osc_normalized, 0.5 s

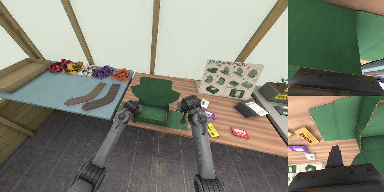R 644 -231 105, 42 -13 -90, 16 98 -7, 0. L 708 82 24, 58 -9 -81, 15 99 -1, 7. Base. Camera 240 5 672, 68 4 -74, 6 -100 0

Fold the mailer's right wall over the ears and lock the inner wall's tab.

[-0.091, -0.448, -0.343, 0.061, 0.036, 0.005, 0.99, 0.000, -0.004, -0.019, 0.000, 0.000, 0.000, 0.99, 0.000, 0.000, 0.000]
